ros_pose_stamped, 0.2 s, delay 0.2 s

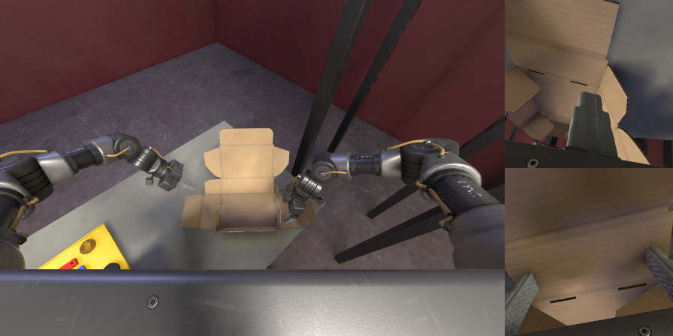R 425 -139 17, -1 25 -97, -100 -2 0, 109. L 483 248 88, -11 -62 -78, 99 -5 -9, 0. Base. Head 0 56. Camera 119 0 764, 56 0 -83, 0 -100 0
right_pose: {position: {x: 0.4248, y: -0.1394, z: 0.0166}, orientation: {x: -0.710, y: 0.693, z: 0.091, w: 0.089}}
right_gripper: {position: 0.1094}
left_pose: {position: {x: 0.4831, y: 0.2477, z: 0.0885}, orientation: {x: 0.674, y: 0.660, z: -0.268, w: 0.193}}
left_gripper: {position: 0.0000}
base: {forward: 0.0000, left: 0.0000, turn_left: 0.000}
head: {pan: 0.000, tilt: 0.977}

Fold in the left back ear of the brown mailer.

right_pose: {position: {x: 0.4249, y: -0.1392, z: 0.0078}, orientation: {x: -0.710, y: 0.692, z: 0.093, w: 0.088}}
right_gripper: {position: 0.1095}
left_pose: {position: {x: 0.5442, y: 0.2459, z: 0.0661}, orientation: {x: 0.673, y: 0.662, z: -0.269, w: 0.191}}
left_gripper: {position: 0.0010}
